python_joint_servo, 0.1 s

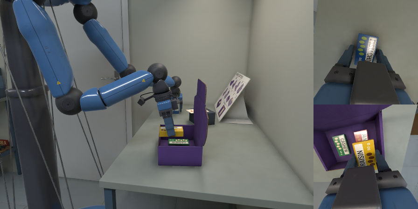R joints -17 9 104 -4 -100 14, 513 -102 119, 24 0 -97, 3 -100 1, 54. L joints 30 28 55 -22 -73 66, 526 562 22, -1 40 -91, 100 2 0, 70. Torso joints 756. Base. Camera 528 -884 412, -9 97 -24, 100 9 0
right.servo_j([-0.290, 0.150, 1.818, -0.068, -1.741, 0.237])
right.gripper.move(0.054)
left.servo_j([0.519, 0.495, 0.961, -0.380, -1.267, 1.150])
left.gripper.move(0.070)
torso.move(0.756)
base.move(0.000, 0.000, 0.000)

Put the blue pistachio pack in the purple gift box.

right.servo_j([-0.289, 0.247, 1.688, -0.053, -1.728, 0.233])
right.gripper.move(0.052)
left.servo_j([0.520, 0.492, 0.967, -0.381, -1.269, 1.149])
left.gripper.move(0.067)
